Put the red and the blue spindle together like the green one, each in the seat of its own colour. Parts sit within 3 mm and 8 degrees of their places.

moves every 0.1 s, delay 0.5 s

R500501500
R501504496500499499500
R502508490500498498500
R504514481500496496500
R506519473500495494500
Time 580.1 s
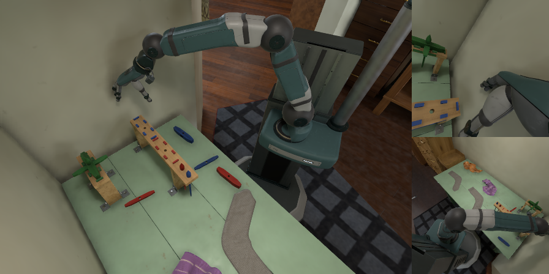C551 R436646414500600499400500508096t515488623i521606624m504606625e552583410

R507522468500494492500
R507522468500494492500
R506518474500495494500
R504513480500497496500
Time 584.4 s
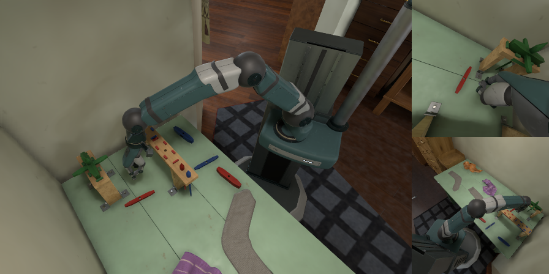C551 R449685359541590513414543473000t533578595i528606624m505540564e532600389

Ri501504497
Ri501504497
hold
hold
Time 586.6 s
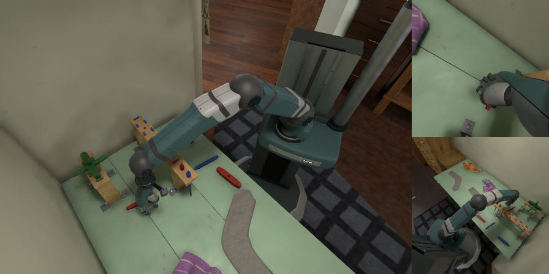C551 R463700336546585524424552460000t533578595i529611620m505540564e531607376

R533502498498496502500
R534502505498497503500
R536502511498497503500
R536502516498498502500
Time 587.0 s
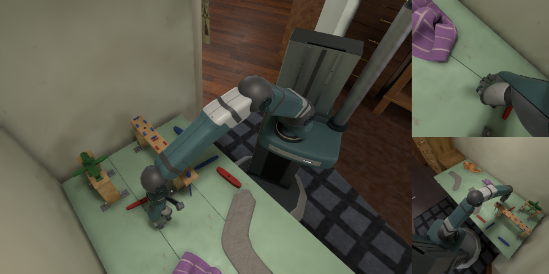C551 R475700325545584530430554453000t533578595i529610621m505540564e537604371

R535501519499498501500
R534501521
R533501523
R532501524500500500500
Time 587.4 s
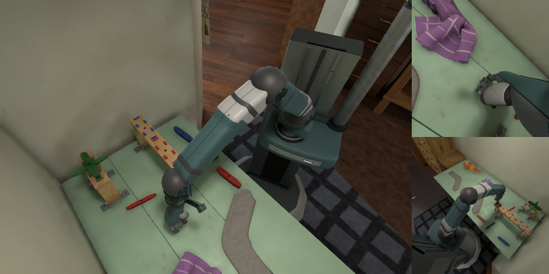C551 R488700324541586531432551448000t533578595i529610621m505540564e545596372

R531501525
R530501525
R525501521
R518501515
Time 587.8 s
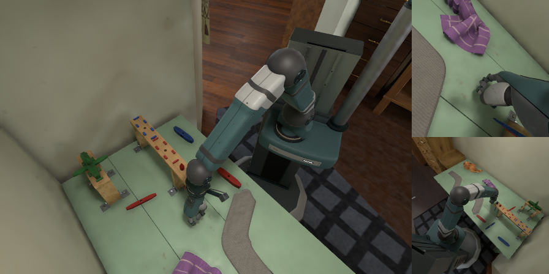C551 R503701331538587530432548445000t533578595i529610621m505540564e555587378

R510501508
hold
hold
hold
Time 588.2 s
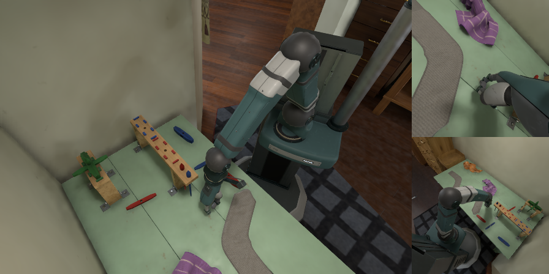C551 R516701341537588530432548445000t533578595i529610621m505540564e564581385

hold
hold
R500502500
hold
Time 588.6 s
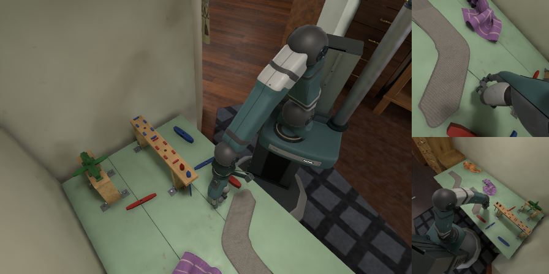C551 R521701345537588530432548445000t533578595i529610621m505540564e567579388

hold
hold
R496495498
R491489494
R480487486
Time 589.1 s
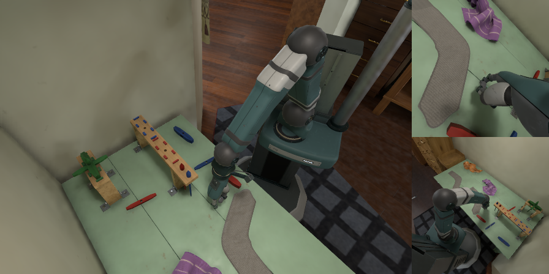C551 R521701345538587530432548445000t533578595i529610621m505540564e567579387

R470489478500501500500
R460493473
R456495473500502500500
R453496476500503500500
R450497479500503500500
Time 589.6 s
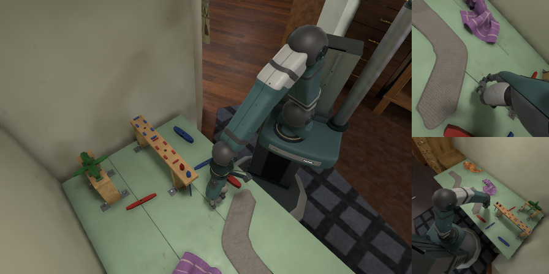C551 R518698344538587530432548445000t533578595i529610621m505540564e567579388

R449498483500504501500
R448498487500504501500
R447497495500505501500
R446497503500506501500
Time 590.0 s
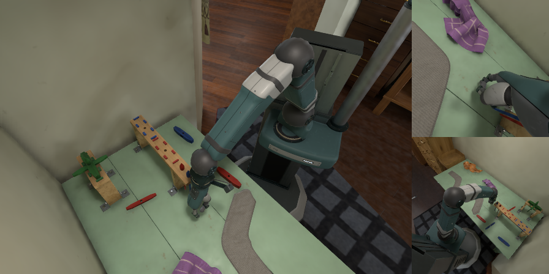C551 R502694333539587530431549447000t533578595i529610621m505540564e559584381

R448498514500508501500
R454498524500509501500
R461499535500509501500
R469501541500509500500
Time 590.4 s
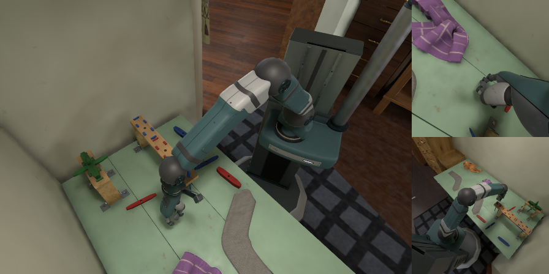C551 R481693327540587528428549451000t533578595i529610621m505540564e546594375

R479506539500508500500
R488511532500507501500
R495515520
R498516508
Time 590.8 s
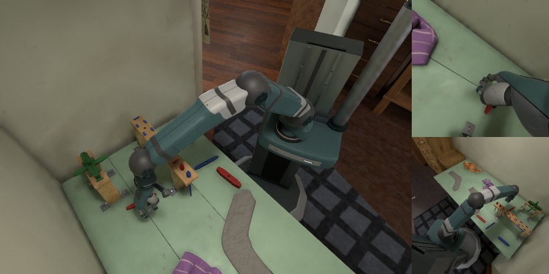C551 R461691333543587523423549459000t533578595i529610621m505540564e534604375

R500512502500500500500
hold
hold
hold
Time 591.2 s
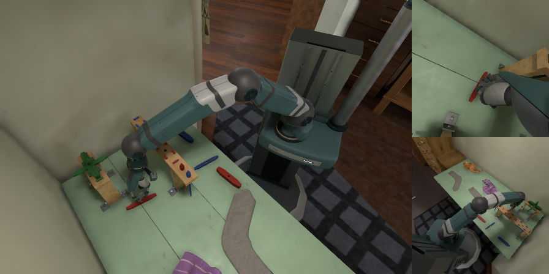C551 R453694348545587518419549468000t533578595i529610621m505540564e529606382

hold
R500504500
R499508500
R500510500
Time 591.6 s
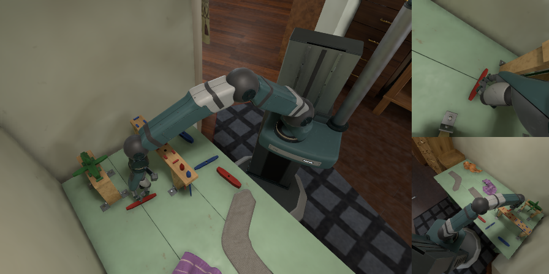C551 R453698349545588518419548468000t533578595i529610621m505540564e529606382

R500509501
R500506500
R500503500
hold
hold
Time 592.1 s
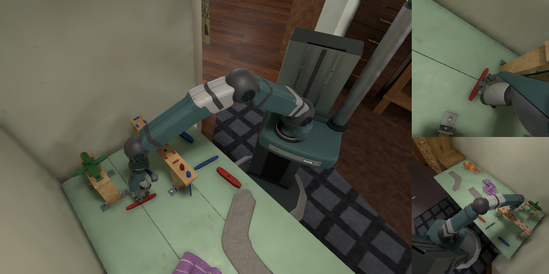C551 R453699349545587518419548468000t533578595i529610621m505540564e528607382

R503502497500499499500
R506502493
R510502488501497499500
R513502484501496498500
R517502480501495498500
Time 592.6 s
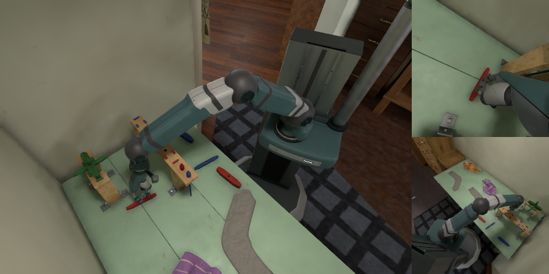C551 R453701349545588518418548468000t533578595i529609621m505540564e528608382

R520501476501494498500
R524501472501493497500i501500501
R526501471502493497500
R528501472502493497500i501501500
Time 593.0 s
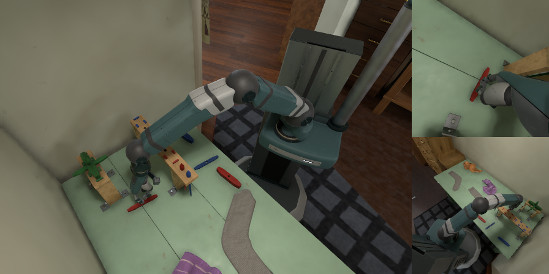C551 R455701346545587519419549467000t533578595i528609621m505540564e529607381

R530502473502492497500i502502499
R531502475501492498500i502500500
R532502480501493499500i502502499
R533503487500495499500
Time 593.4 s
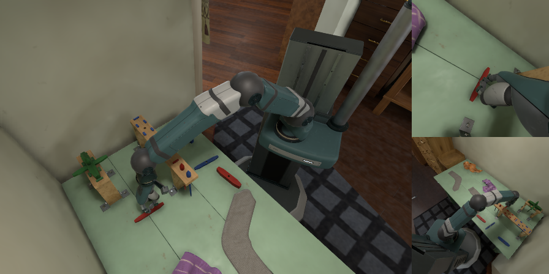C551 R462700337545586523423551461000t533578595i528610621m505540564e532606377

R533503494500495500500
R535504501499496502500
R537504508498497502500i501499500
R538504514498497502500
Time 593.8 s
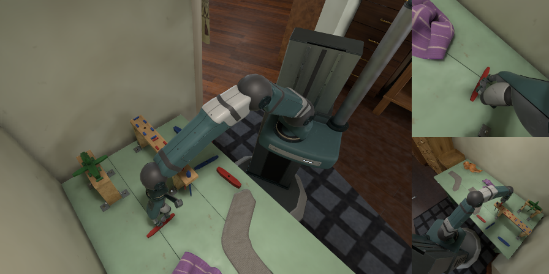C551 R474700327545585529429553454000t533578595i528610622m505540564e536604372

R536504517i500498501
R534503520500498500500i500497501
R533502522
R532502524
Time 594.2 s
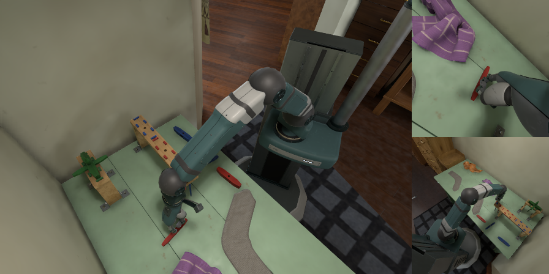C551 R486700324541586531431551448000t533578595i529612621m505540564e544597372

R531502524i499498501
R531502525i499498501
R530502524
R525502522
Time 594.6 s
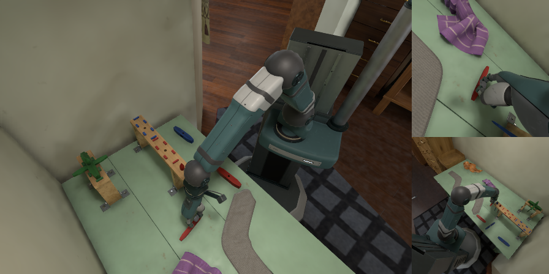C551 R501701330537588530431548445000t533578595i530612620m505540564e554588377

R519502517
R511502510
hold
hold
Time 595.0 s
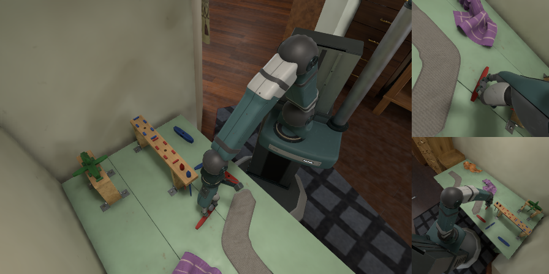C551 R514701339537588530432548445000t533578595i529610621m505540564e562582383

hold
R499491500i499500500
R501479499500499500500
R508470491499496502500i500501500
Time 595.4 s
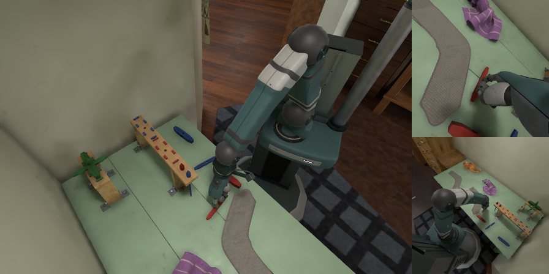C551 R522701346537588530432548445000t533578595i529609622m505540564e568579388

R518467482497492503500
R529468472495488505500
R537470467494485506500
R543474465493484506500
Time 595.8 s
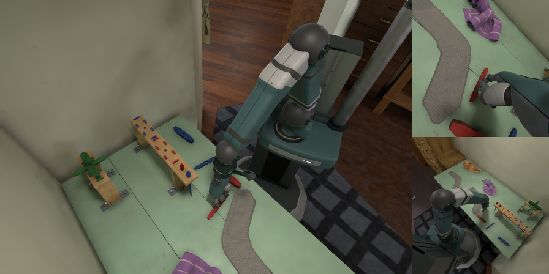C551 R522699346538588530432548445000t533578595i528609622m505540564e569578389

R545476465492484506500
R547477465490484506500
R549478465490483505500
R550479467490483505500
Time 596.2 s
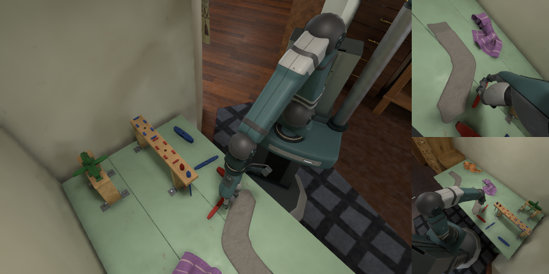C551 R530685338528591530437541434000t533578595i529610622m505540564e579575395

R551479468489484504500
R552478469488485503500
R552478470488485503500
R552479472488485502500
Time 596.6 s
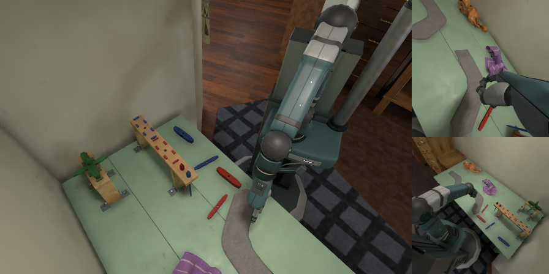C551 R547675325513596524452527417000t533578595i529610622m505540564e589573403

R553478473488485502500
R554478475488486501500
R554477476487486500500
R553477479487487500500
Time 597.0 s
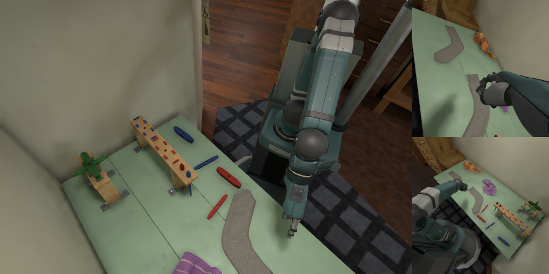C551 R565666312503599511471511405000t533578595i529610622m505540564e592573410

R553476480487487499500
R552477483487488498500
R549478486488489498500
R539482491490491498500
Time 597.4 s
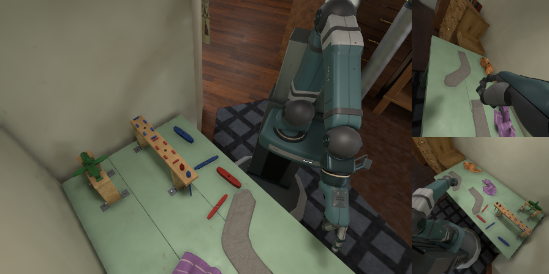C551 R585656301499600495492495400000t533578595i529610622m505540564e592573414

R528487494493494498500
R516494497
hold
hold
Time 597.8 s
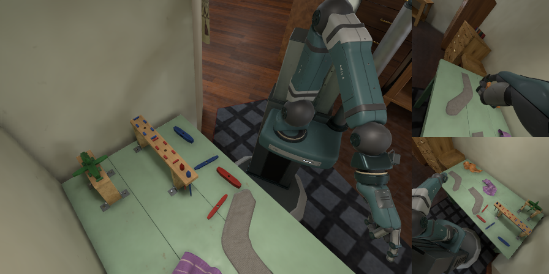C551 R605646292502597477509477403000t533578595i529610622m505540564e591574415

hold
hold
hold
Rt500498502i499500500
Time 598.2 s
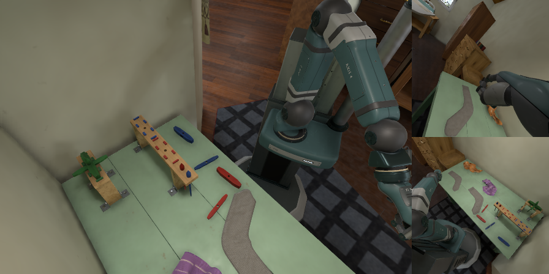C551 R615641290505595470515469406000t533578595i529610622m505540564e590574415

Rt499484516i496499501m500500502
Rt494458529i491498502m501501505
Rt489432528i489496502m501502507
Rt487433515m501501506
Rt487449501i495497500m500502505
Rt492471496i498499500m500502504
Rt496485497
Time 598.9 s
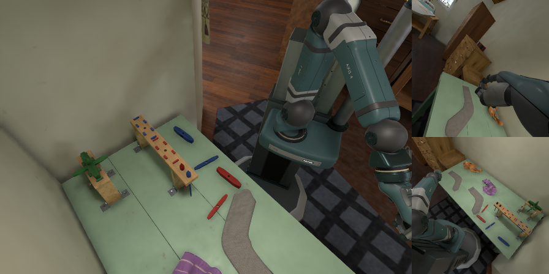C551 R615641290505595470515469406000t532570604i526610622m505540565e590574415

hold
hold
B500500497
B500500491
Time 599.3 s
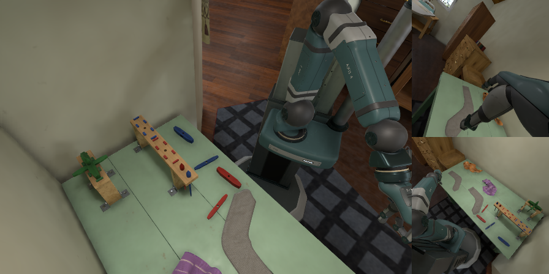C551 R615641290505595470515469406061t518498626i516605624m506542572e590574415

B500500484
B500500477
R499501500 B500500471
B500500465
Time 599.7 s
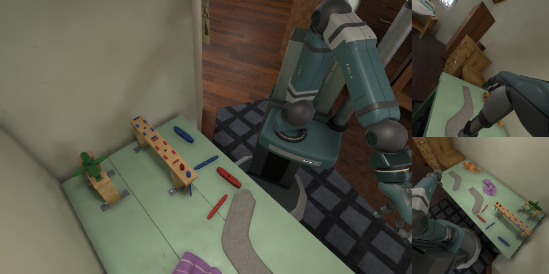C551 R615641290505595470515469406072t516488623i516606623m506544574e590574415

B500500459
B500500452
B500500447
B500500442
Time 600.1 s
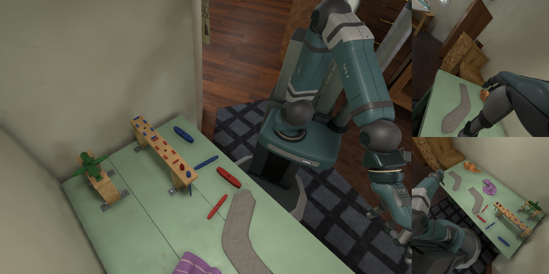C551 R608641289504595470511469405072t516488623i516606623m506544574e590574415

R499501500 B500500437
B500500432
B501500428
B501500425
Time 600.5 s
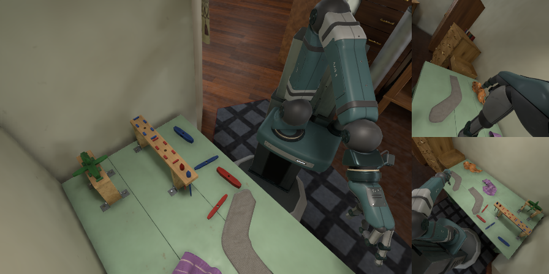C551 R592641289500595469499469405072t516488623i516606623m506544574e589574416

B500500421
B500500417
B500500414
B500500413
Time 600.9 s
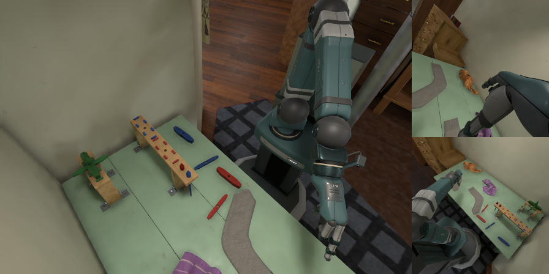C551 R568641292494595470481469407072t516488623i516606623m506544574e589574418

B500500411
R500501501 B500500410
B500500410
B500500410
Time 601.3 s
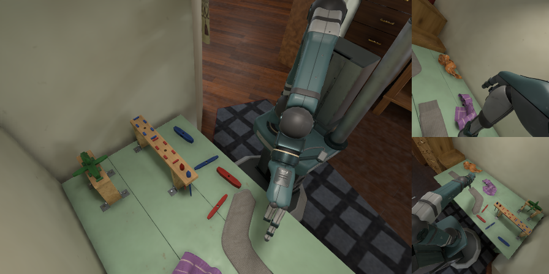C551 R539641302488595472461469413072t516488623i516606623m506544574e588574420

B501500409
B501500410
B500500411
B500500414
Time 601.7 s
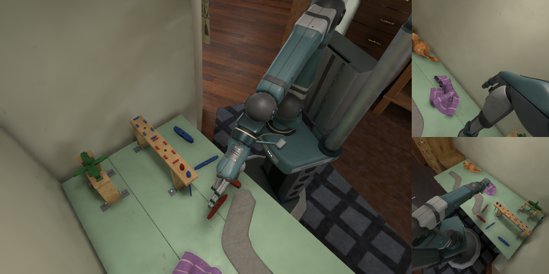C551 R511641321481595476440469426072t516488623i516606623m506544574e588574422

B500500416
B500500420
B500500422
B500500426
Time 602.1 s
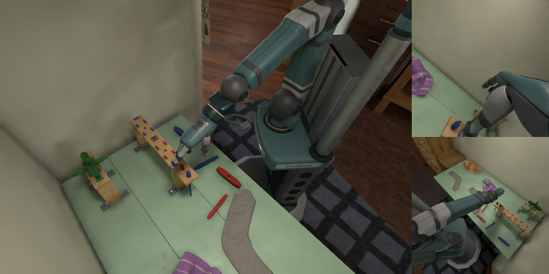C551 R488641346475595482423469444072t516488623i516606623m506544574e589574425

B500500430
B500500435
B501500440
R500501500 B501500445
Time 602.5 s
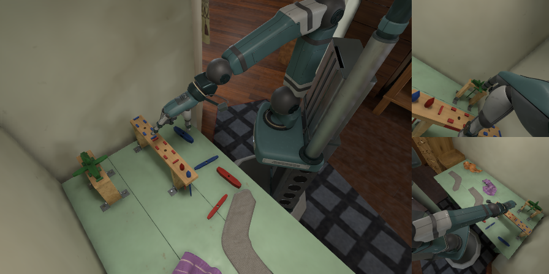C551 R474641374472595488412469464072t516488623i516606623m506544574e590574427

B500500450
B500500457
B500500463
B500500469
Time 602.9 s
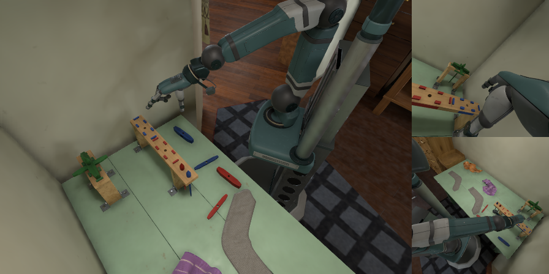C551 R467641399470595494407469481072t516488623i516606623m506544574e592574428

R500501500 B500500474
B500500481
B500500488
R500501499
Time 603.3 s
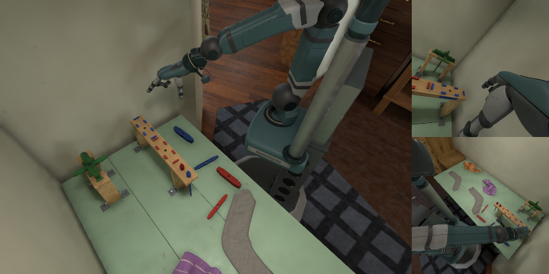C551 R466641417469595498405469494072t516488623i516606623m506544574e593574429

R500501499 B495500496
B485500491
B472501483
B460501477
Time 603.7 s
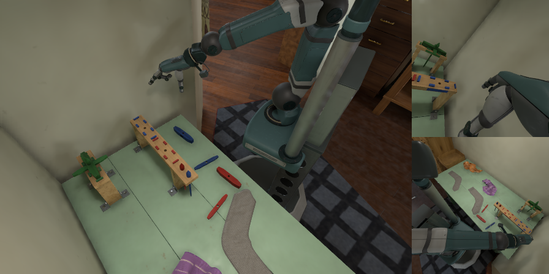C551 R466641426469595500405469501072t516488623i516606623m506544574e593574429

B450501471
R501501500 B442502467
B436502461
B432503460
